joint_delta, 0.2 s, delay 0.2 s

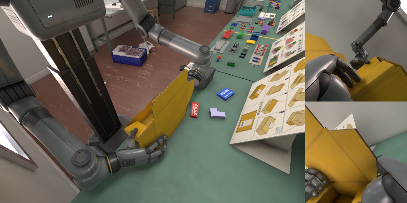R joints -2 12 -3 86 92 -64 -14, 472 -83 882, -23 92 -30, 97 26 4, 96, tips 18 -9 122, 29 105 124, 6 106 125, -18 107 121. L joints 10 24 -11 80 101 -83 -92, 461 109 874, -2 -62 -78, 2 78 -62, 52, tips 17 -12 123, 27 -80 125, 6 -80 125, -16 -80 121. Torso joints 788. Base. Camera 664 -266 1347, -45 51 -73, 80 60 -6

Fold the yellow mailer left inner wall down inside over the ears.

R504496504483508496464488t484504499i500501500m500500500r500500500 L494531416614346577633487t500498500i500500500m500500499r500500500 B500500500
